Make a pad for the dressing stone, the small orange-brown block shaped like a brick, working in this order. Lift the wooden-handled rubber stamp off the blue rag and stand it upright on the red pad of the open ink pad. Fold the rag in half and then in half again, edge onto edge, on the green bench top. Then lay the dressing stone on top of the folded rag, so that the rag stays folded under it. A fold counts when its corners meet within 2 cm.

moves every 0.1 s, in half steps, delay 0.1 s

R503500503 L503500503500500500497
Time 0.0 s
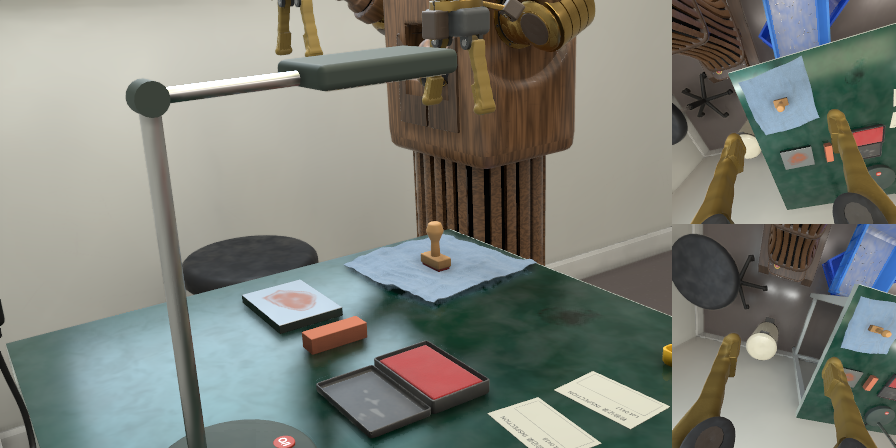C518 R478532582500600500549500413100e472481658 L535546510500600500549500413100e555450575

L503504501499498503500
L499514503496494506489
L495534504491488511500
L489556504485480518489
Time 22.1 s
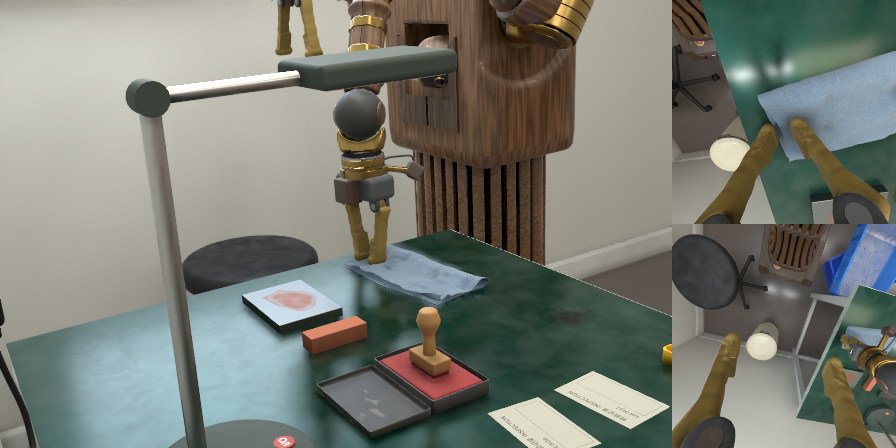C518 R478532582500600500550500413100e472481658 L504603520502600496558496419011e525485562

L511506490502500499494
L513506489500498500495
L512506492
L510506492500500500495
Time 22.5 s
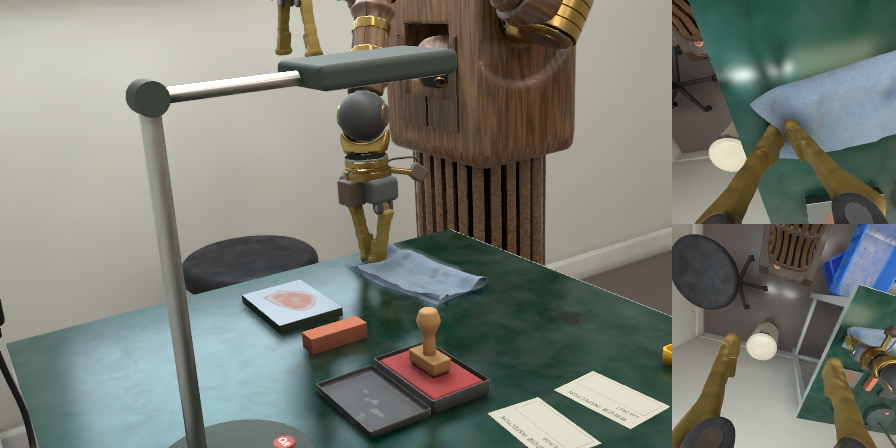C518 R478532582500600500550500413100e472481658 L505603518502600497558497419003e526485560

hold
hold
hold
hold
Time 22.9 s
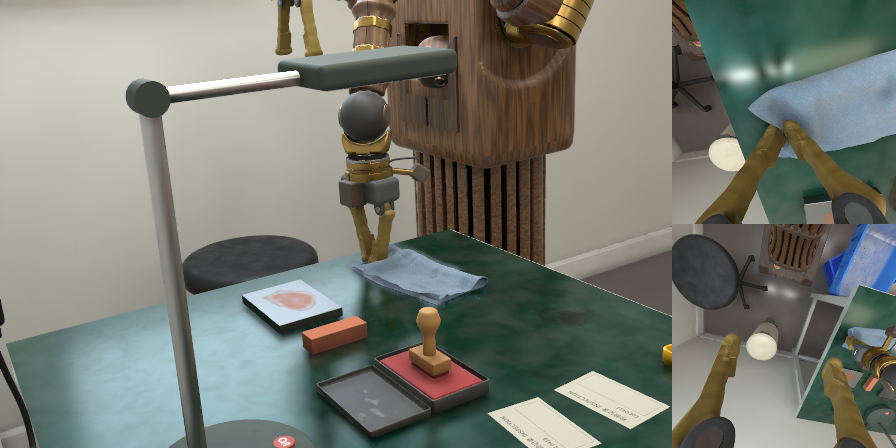C518 R478532582500600500550500413100e472481658 L505603518502600497558497419002e526485560

hold
L512492492
L518478484
L529462467
L538450454e510498484
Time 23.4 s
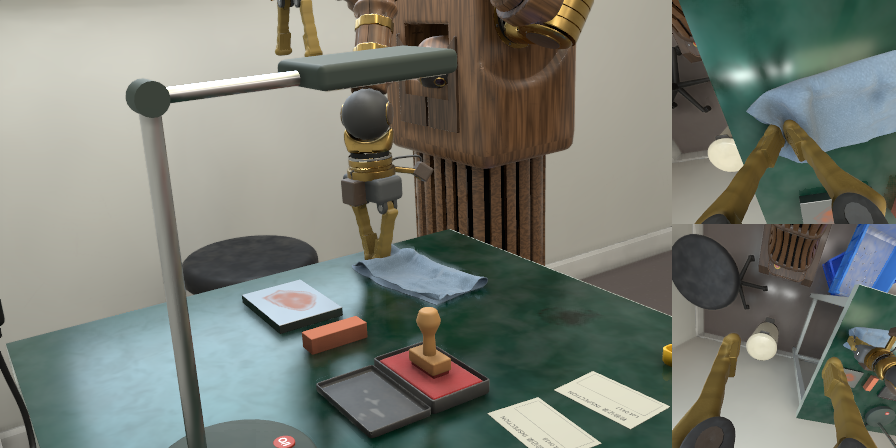C518 R478532582500600500550500413100e472481658 L507601515502600497558497419002e527483559

L542452448
L541464451
L529478467
L517488482
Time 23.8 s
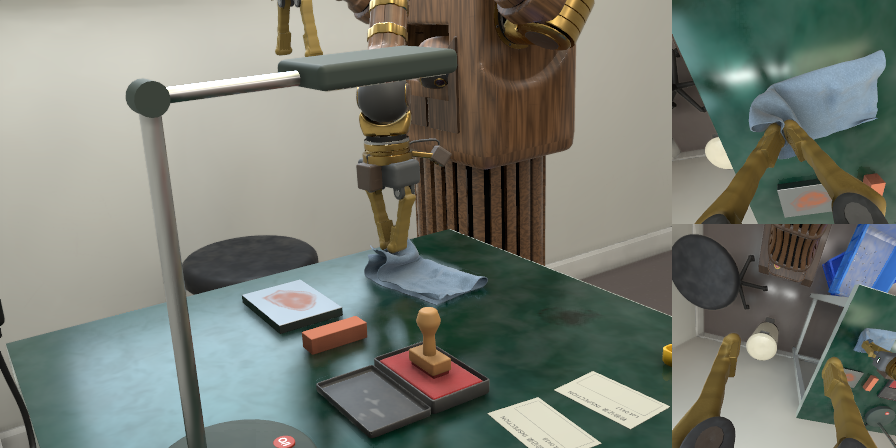C518 R478532582500600500550500413100e472481658 L512595508502600497558497419002e530480556

hold
hold
hold
L504498501
L508496498503498503500
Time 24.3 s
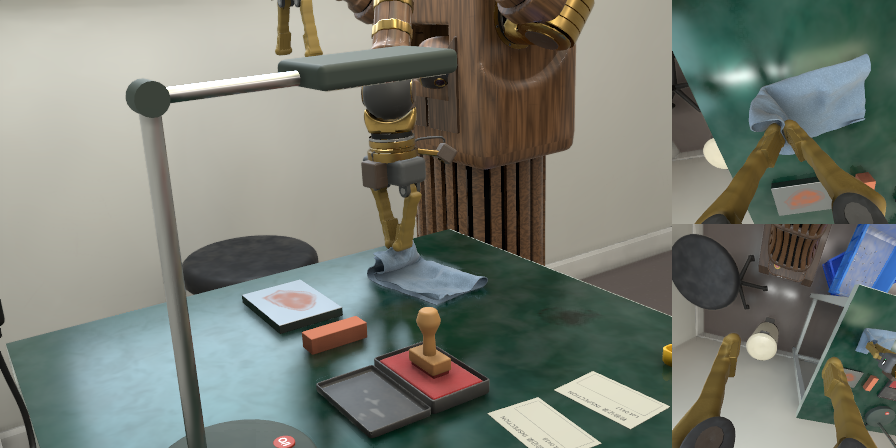C518 R478532582500600500550500413100e472481658 L513594506502600497558496419002e532479555

L513494489509496508500
L525490475520494517500
L538488462528494522500
L547492449536494526500
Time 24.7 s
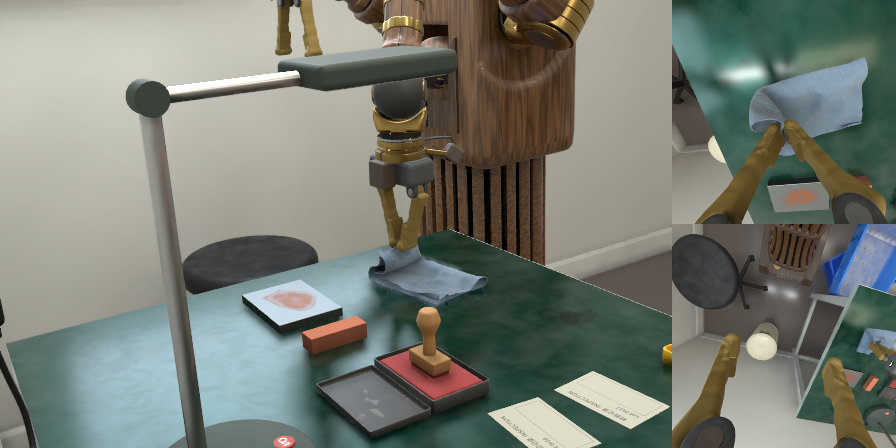C518 R478532582500600500550500413100e472481658 L515593504497600504560505420002e535478550

L551500443539494529500
L550514442540494531500
L550524442538496532500
L546532447538496532500
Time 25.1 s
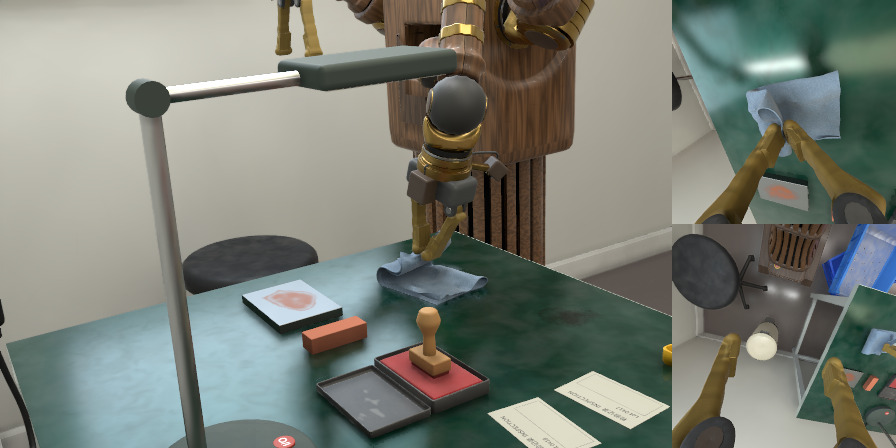C518 R478532582500600500550500413100e472481658 L523594495480595526559532426002e551481531

L540536455535496531500
L532530469527496525500
L521522481518498517500
L512510492509498510500
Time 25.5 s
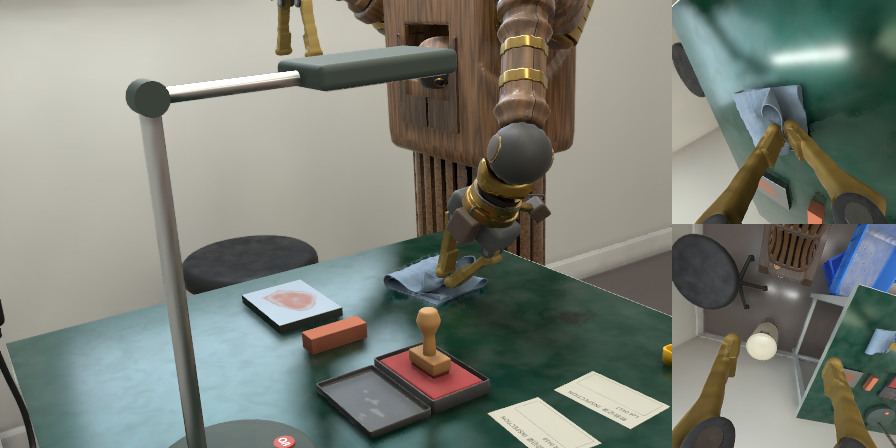C518 R479532582500600500550500413100e472481658 L529600487464583543553556436002e567498515

L508504498506500504500
L504500501
L505500503501500502500
L503498503
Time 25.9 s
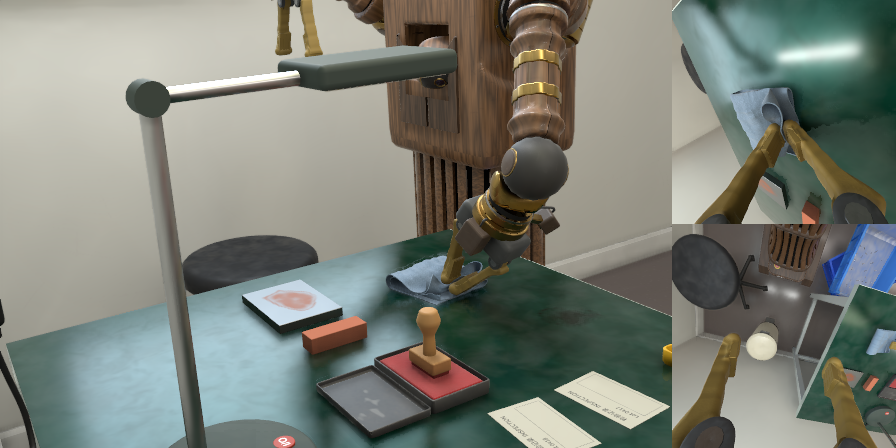C518 R478532582500600500550500413100e472481658 L530601486463581545552559438002e568501513

hold
hold
hold
hold
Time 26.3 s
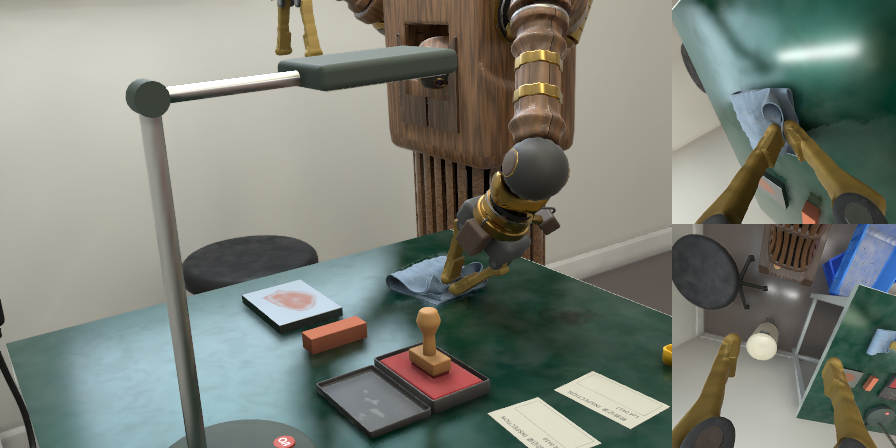C518 R478532582500600500550500413100e472481658 L530601486462581545552559438002e568501513

hold
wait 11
L503498503499500498510
L503498501494500496506
L503496501488500489510e458504514
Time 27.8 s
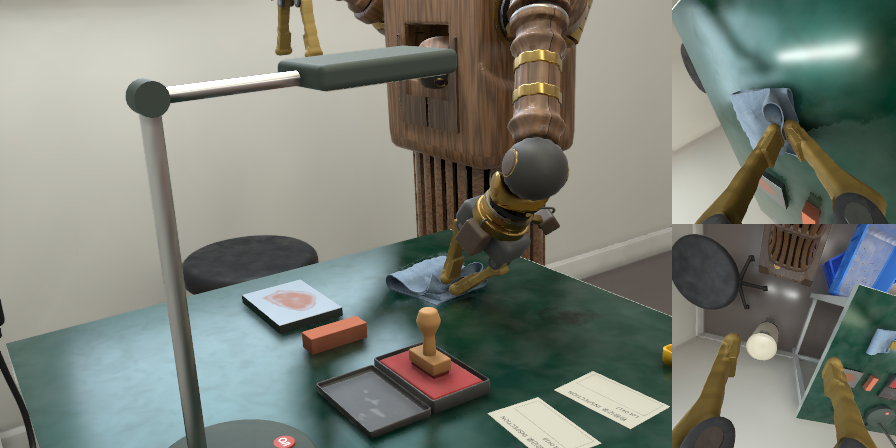C518 R478532582500600500550500413100e472481658 L529601486463581545552558438006e568501513

L502496499479500480500
L501494496470500474511
L498496492465500469500
L496498487460500469500
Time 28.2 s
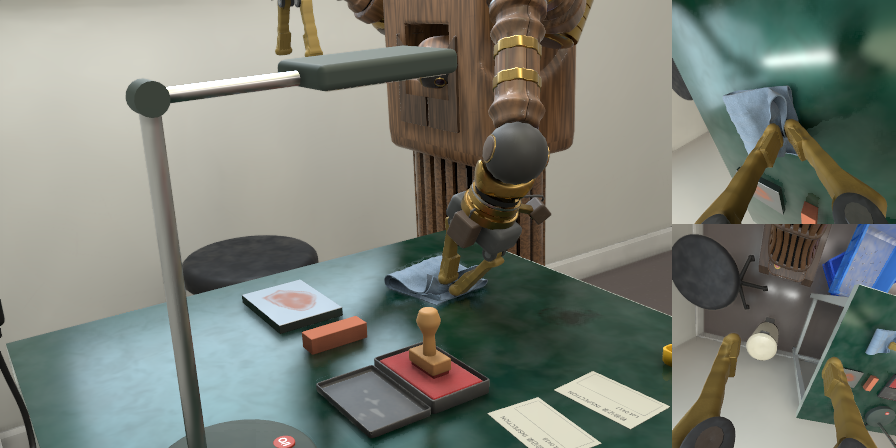C518 R478532582500600500550500413100e472481658 L529601486472590535558544431005e563496517

L491500486460500467500
L491502486460500469500
L495502485463500470500
L501502483467500475500
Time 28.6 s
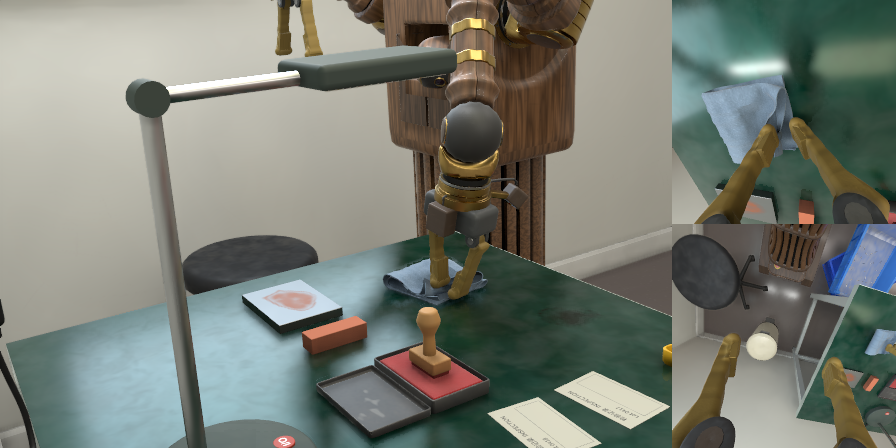C518 R478532582500600500550500413100e472481658 L527602483492599511563514424016e548490528

L513500475475500483500
L522498470486500490500e467540509
L529492465
L530482469497500499520
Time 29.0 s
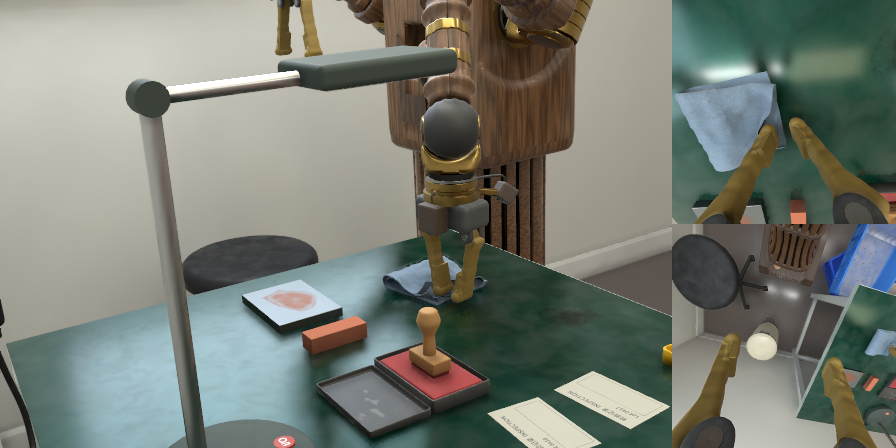C518 R478532582500600500550500413100e472481658 L529602479500600501564501423016e543491531

L530458490
L529438512498500501540
L524436530
L520448536
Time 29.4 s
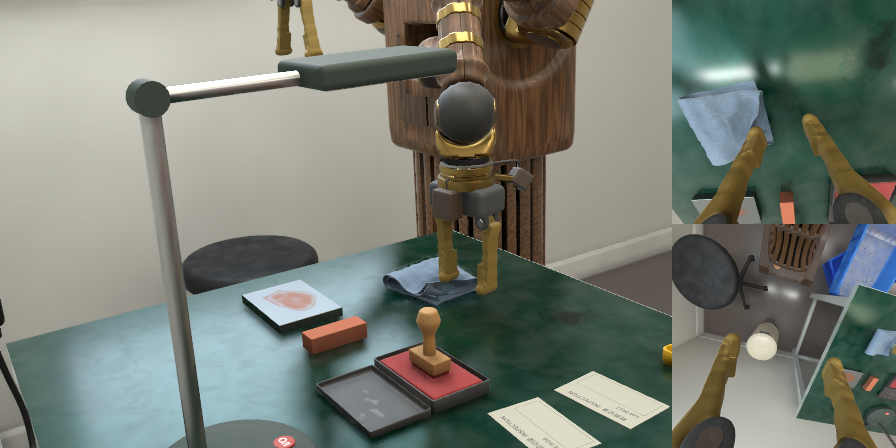C518 R478532582500600500550500413100e472481658 L533595477500600500564500423056e545487531

L516466529
L511480520
L506488513
hold
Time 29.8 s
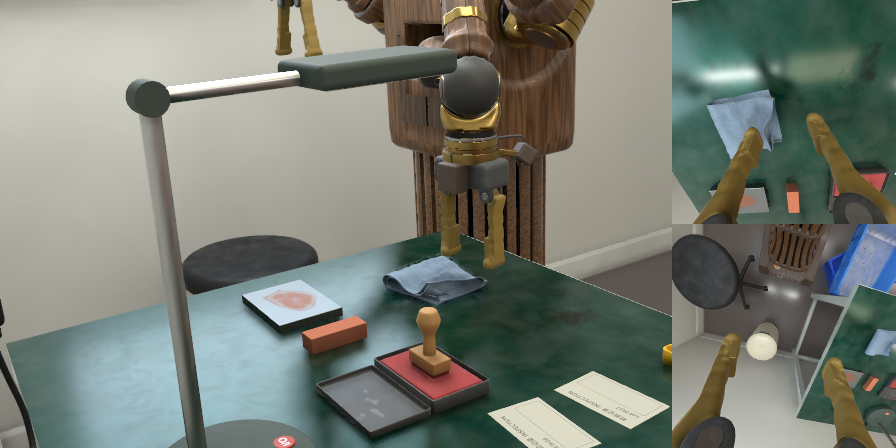C518 R478532582500600500550500413100e472481658 L535590481500600499564500423057e547479535

hold
hold
L484502507500504500482
L463506516500510500460
L433516528500516500460
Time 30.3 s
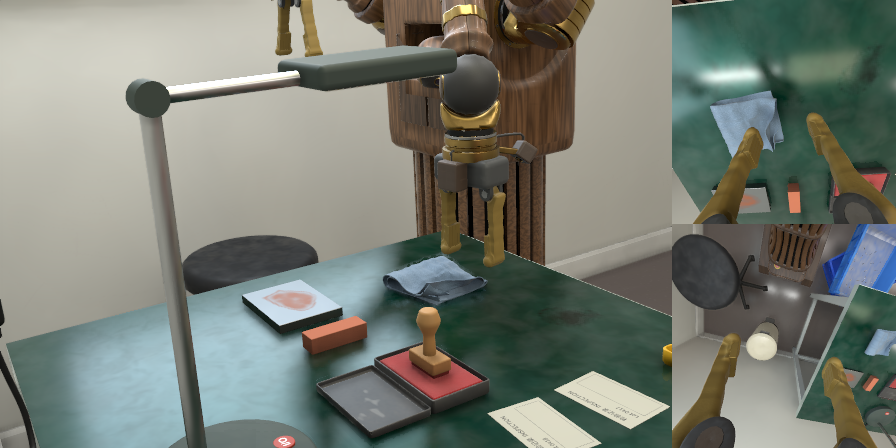C518 R479532582500600500550500413100e472481658 L534590482500600500563500422050e546479537

L418524533500520500460
L431538529500518500500
L456548519e454570500
L484552507501506502500e467570490
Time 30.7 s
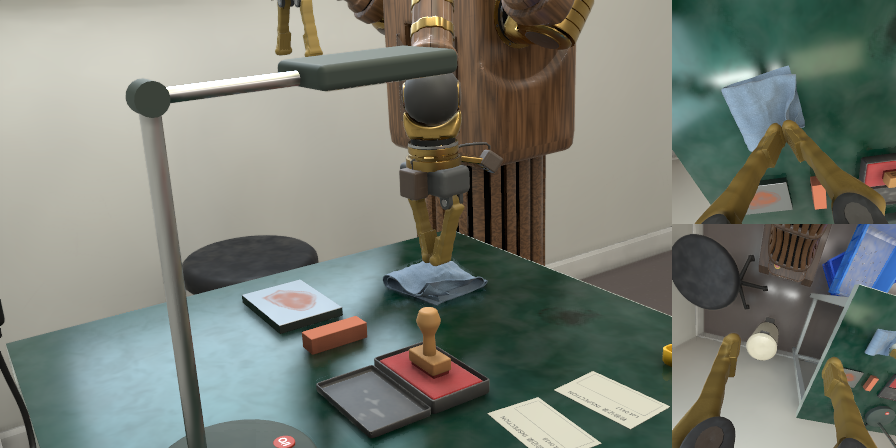C518 R478532582500600500550500413100e472481658 L522594487501600500555500416000e539485539

L498548501e476566485
L508532493e486556482
L512516486e492546482
L515504482e494540483
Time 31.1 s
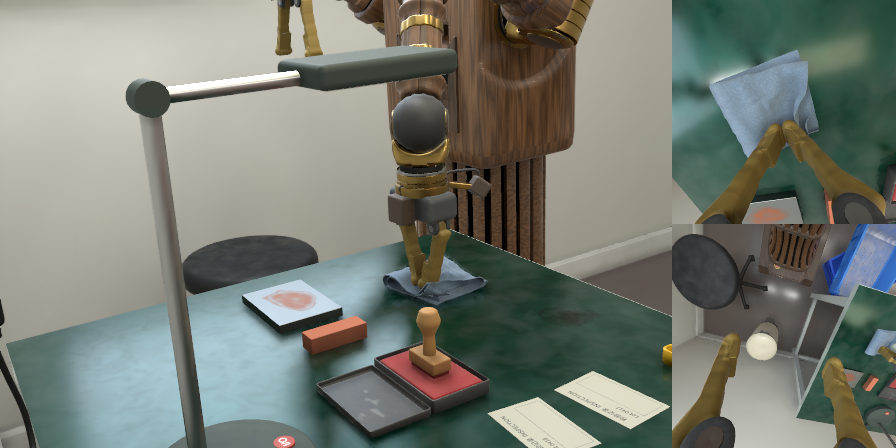C518 R478532582500600500550500413100e472481658 L521602487500600500553500415000e538489537

L518500479e498536482
L518498479
L518498479
L517498480
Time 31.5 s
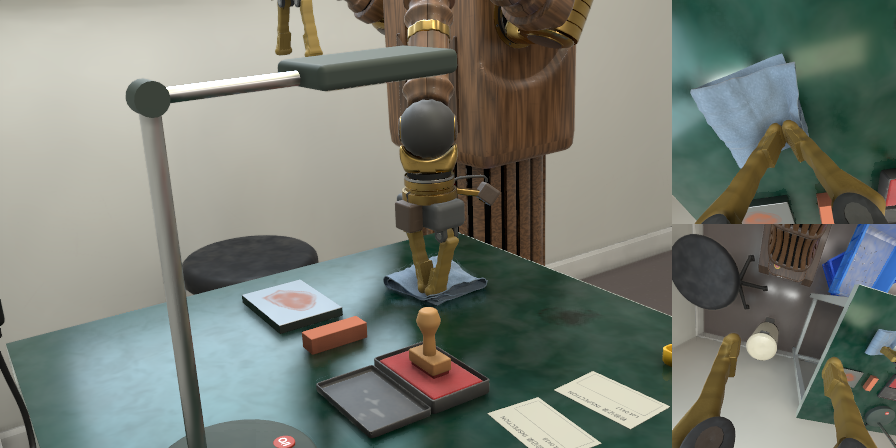C518 R478532582500600500550500413100e472480658 L523602483500600500553500415000e540491534

L517496480
L517490482
L518480486500500500526
L522456495
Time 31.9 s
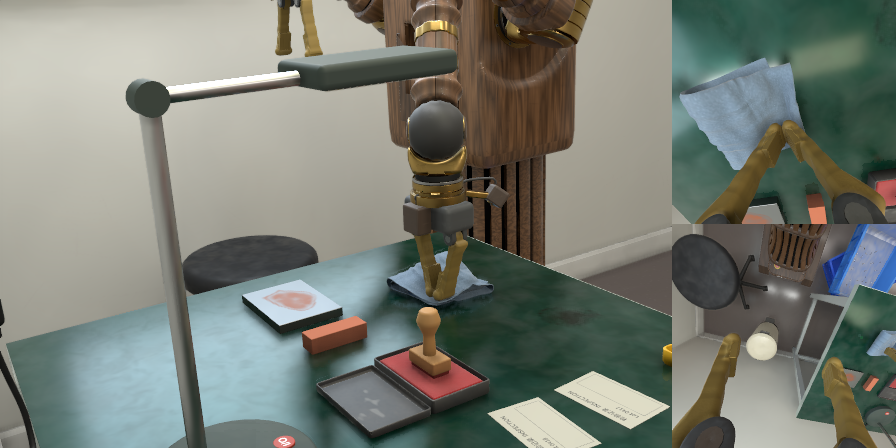C518 R478532582500600500550500413100e472481658 L525602480500600500553500415000e541491533

L525436507500500500540
L529434518500500500540
L528446522500500500540
L523466520500500500540
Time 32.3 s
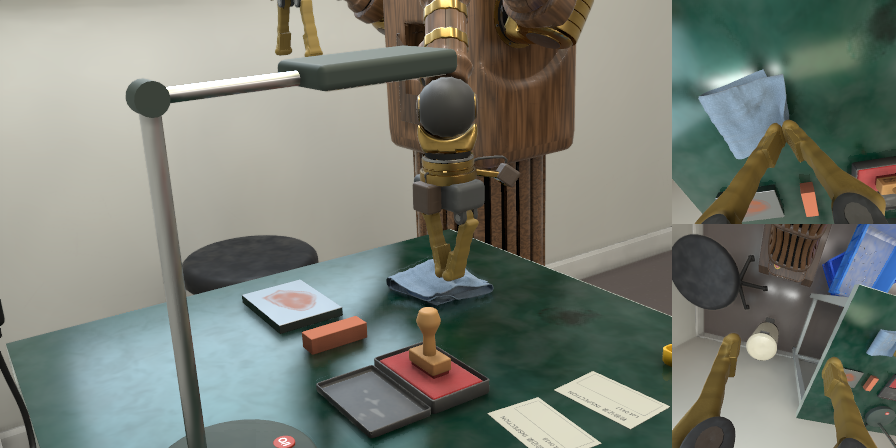C518 R478532582500600500550500413100e472480658 L528594480500600500553500415003e544485534

L515480514500500500538
hold
L506494504
hold
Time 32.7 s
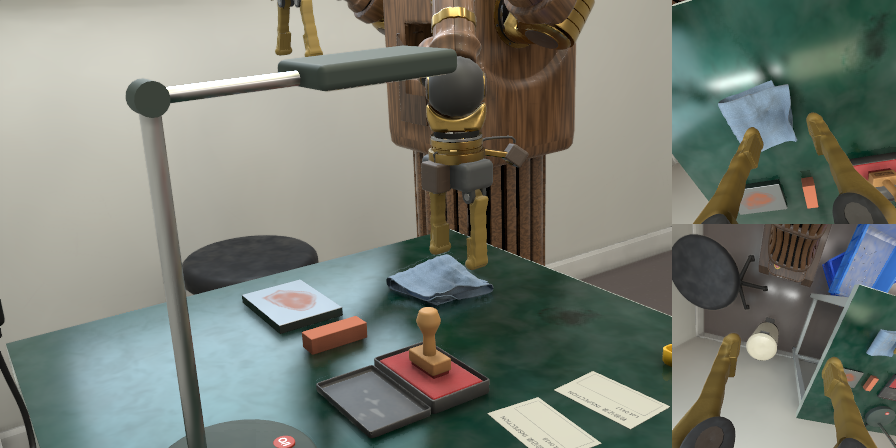C518 R478532582500600500550500413100e472481658 L531590482500600500553500415057e546480536

hold
L503498501500504500497
L503498501500512500500
L504500501500524500500
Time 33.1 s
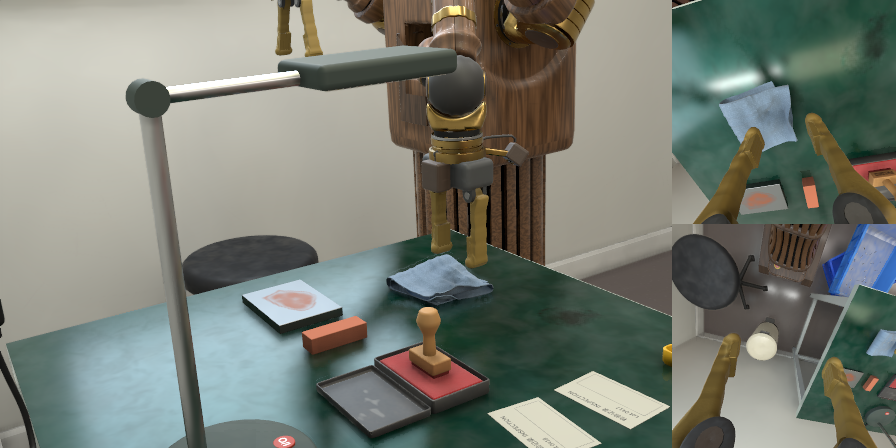C518 R478532582500600500550500413100e472480658 L531590482500600500552500415054e546479536

L504502499498536501500
L506502498498544501500
L506502498500548500500
L506502500500550500500
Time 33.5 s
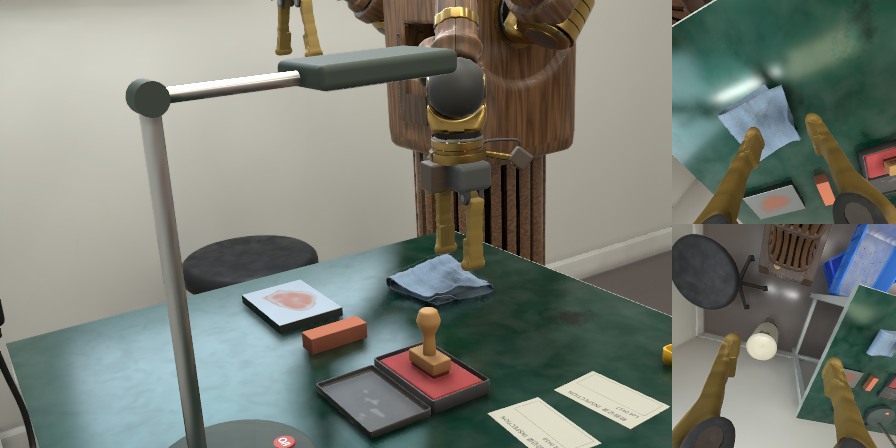C518 R478532582500600500550500413100e472480658 L531590482500600500534500406054e548479535

L504502499500550500500
L506502498500550500500e494526487
L506502498500550500500
L506502500500550500500
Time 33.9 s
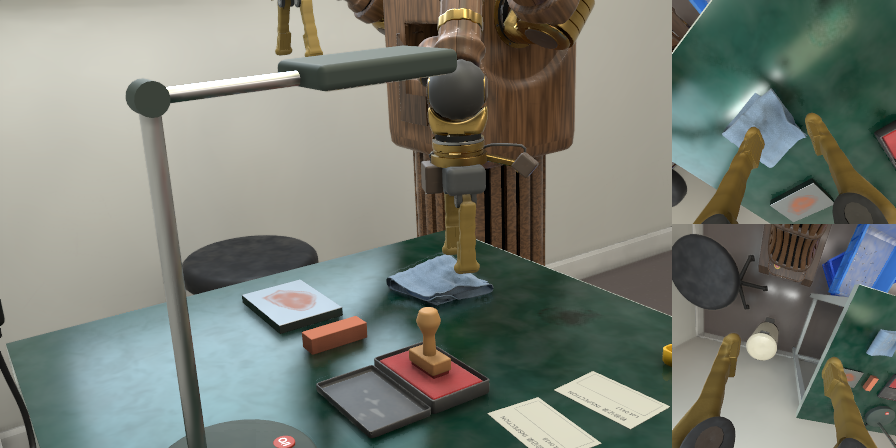C518 R478532582500600500550500413100e472481658 L532591482500600500505500400054e551479533

L506502500500550500500
L506502498498550501500
L504502499498550501500
L504502499500550500500
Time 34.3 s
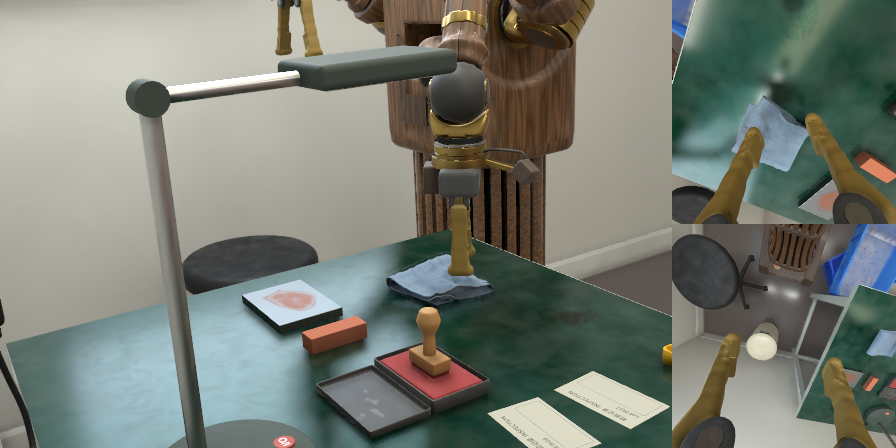C518 R478532582500600500550500413100e472481658 L532592481500600500476500403054e553479531

L506502498500550500500
L506502498500550500500
L506502498500550500500
L506502500500550500500
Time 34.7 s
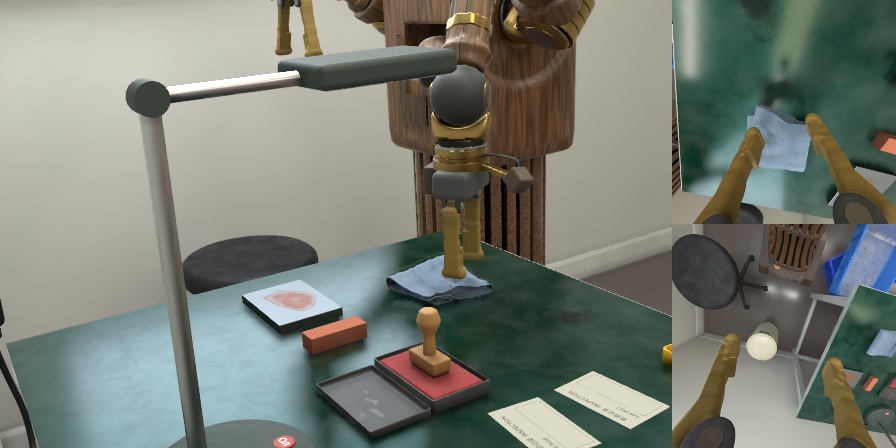C518 R478532582500600500550500413100e472481658 L532592481500600500449500414054e556479528

L506502500500550500500
L506502498498550501500
L506502498501550502500
L504502499500550500500
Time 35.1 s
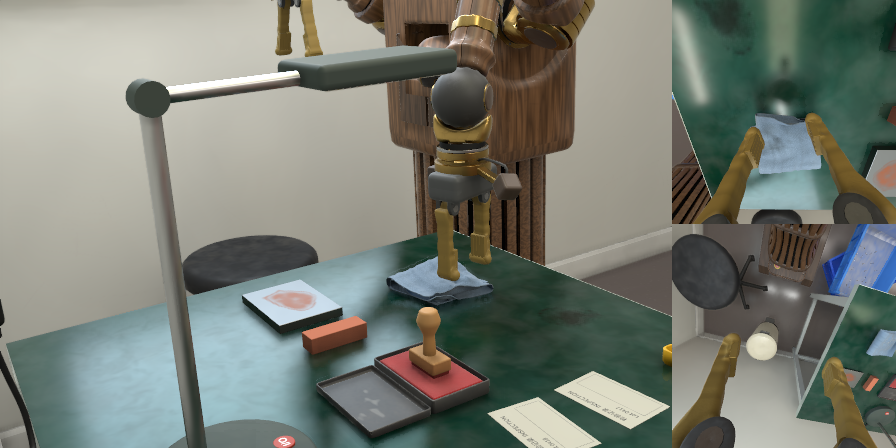C518 R478532582500600500550500413100e472481658 L533593480500600500427500432054e560480526

L506502498500546500500e492528488
L504500501500536500500
L504500501500524500500
L504498501500514500500
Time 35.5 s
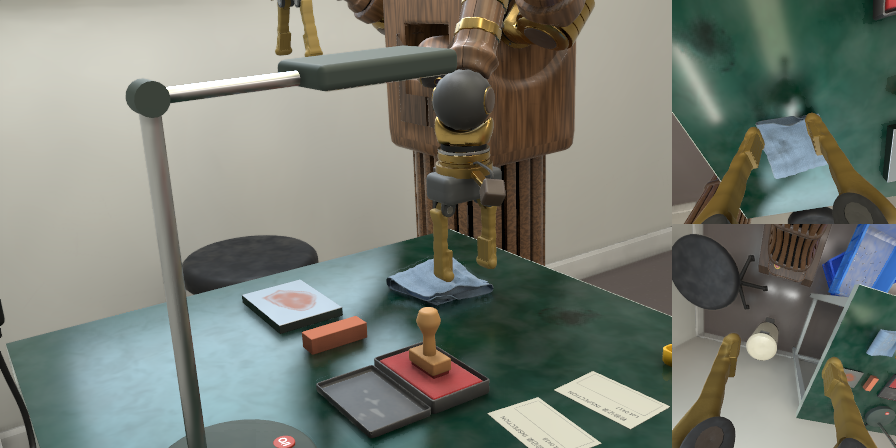C518 R478532582500600500550500413100e472481658 L533594480500600500411500454054e562481524

hold
L503498503498504501500
hold
hold
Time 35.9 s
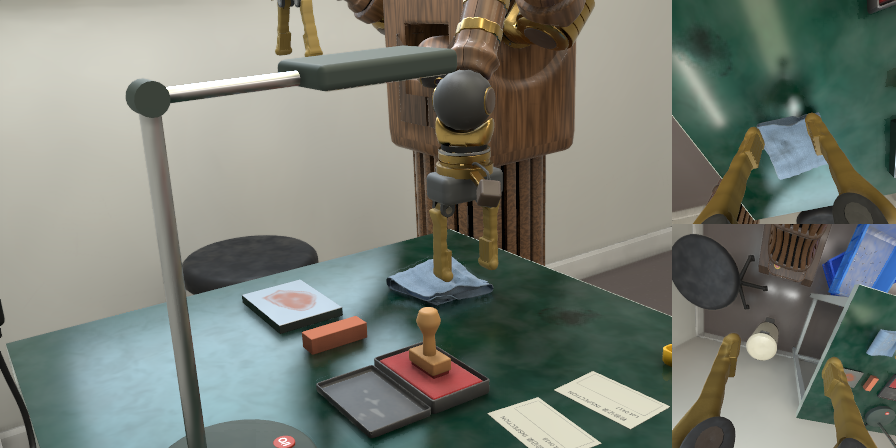C518 R478532582500600500550500413100e472481658 L533594480500600500410500457054e563481524

L503498501500500500500
hold
hold
hold
L503506501
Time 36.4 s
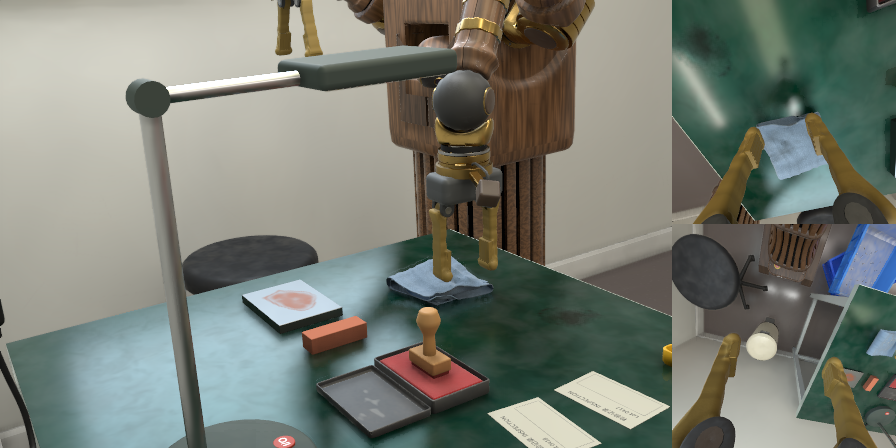C518 R478532582500600500550500413100e472481658 L533594480500600500410500457054e563481524

L503516501
L503526501
L501530502
L501530502
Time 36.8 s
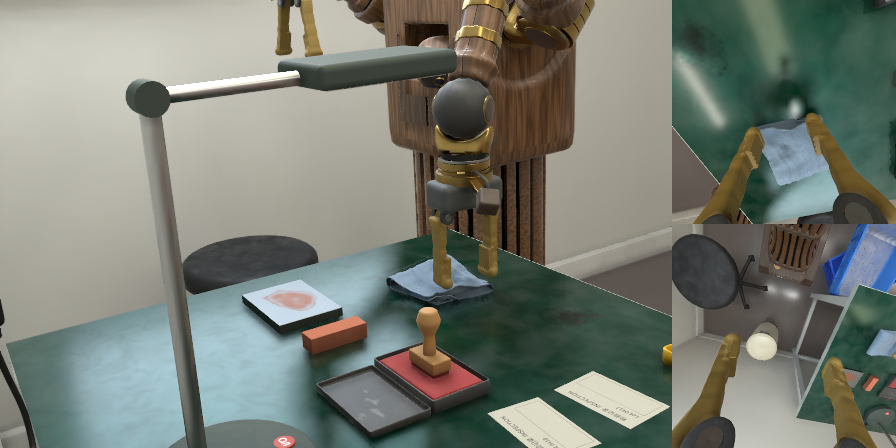C518 R478532582500600500550500413100e472481658 L533597480500600500410500457054e562482524

L501526504500498500500
L501516508500494500500
L500508513500490500500
L499502517498488501500
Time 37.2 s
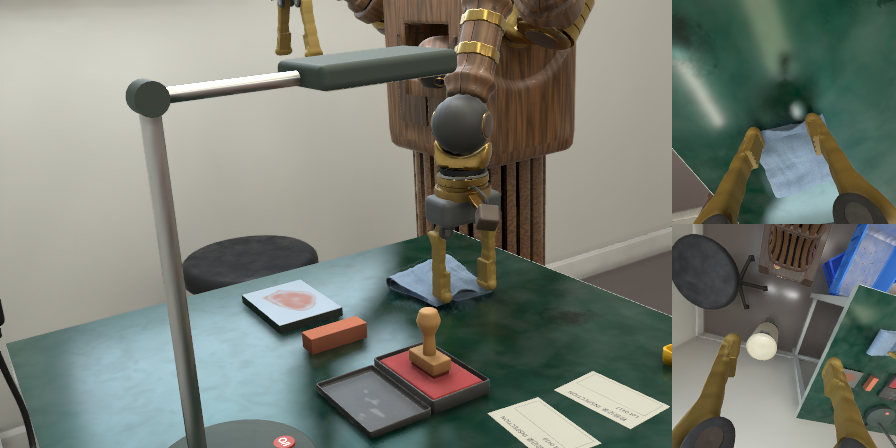C518 R478532582500600500550500413100e472481658 L532601480500600500411501455054e561486522

L499498517498486501500
L499498515500488500500
L500498513
L501498508500496500500
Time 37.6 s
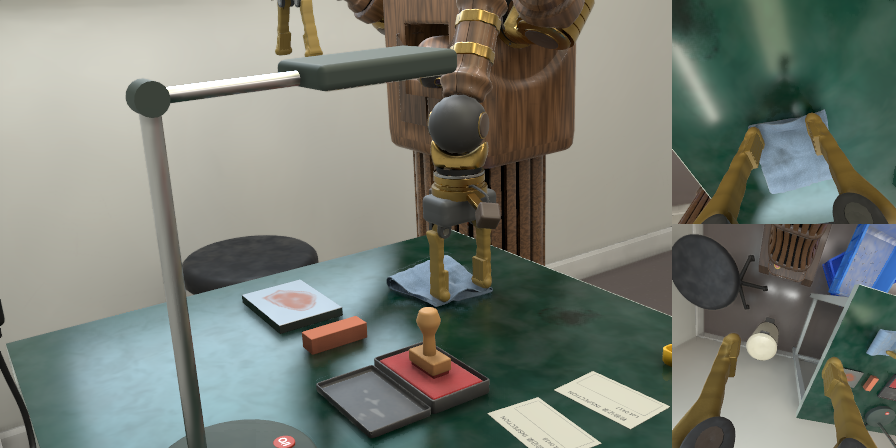C518 R478532582500600500550500413100e472481658 L532602483500600500414500448054e559485524

hold
hold
hold
L504496505500498500500
L501496510500494500500
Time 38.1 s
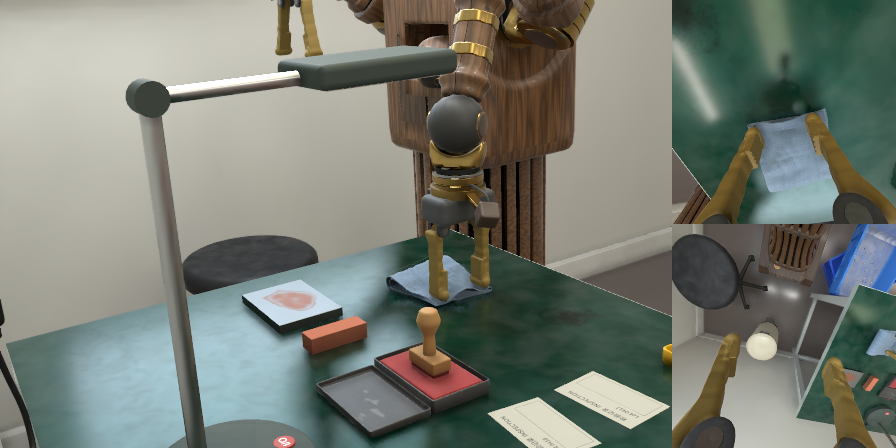C518 R478532582500600500550500413100e472481658 L531601484500600500415500448054e559485524

L501496515500490500500
L498496520500488500500
L499496521500488500500
L497494524500488500500
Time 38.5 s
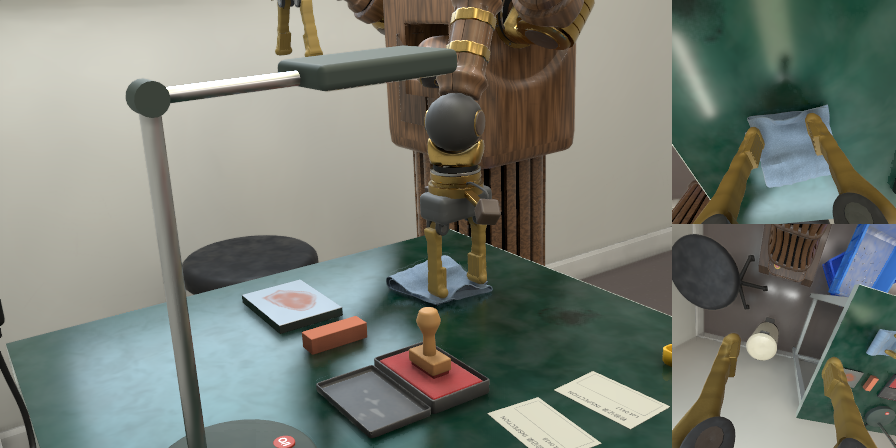C518 R478532582500600500550500413100e472481658 L531601486500600500418500443054e558484525

L499494521500488500500
L499496517500490500500
hold
L502498506
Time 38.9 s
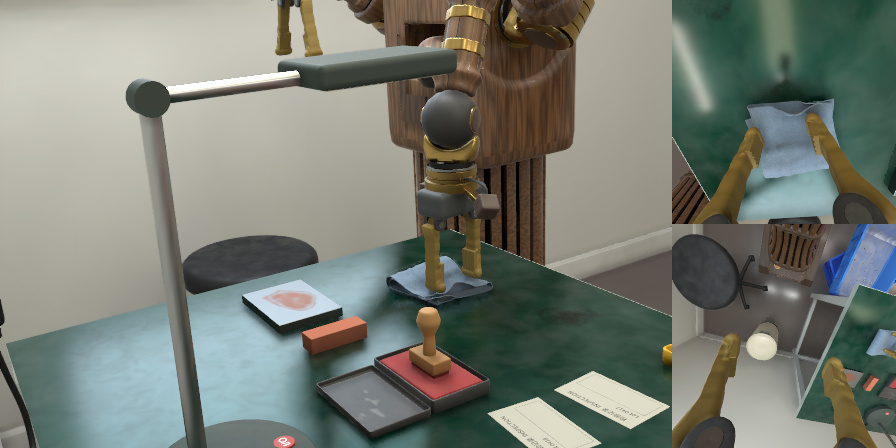C518 R478532582500600500550500413100e472481658 L530601489500600500422500438054e556482527

hold
hold
L504484499
L506470494
L515462474
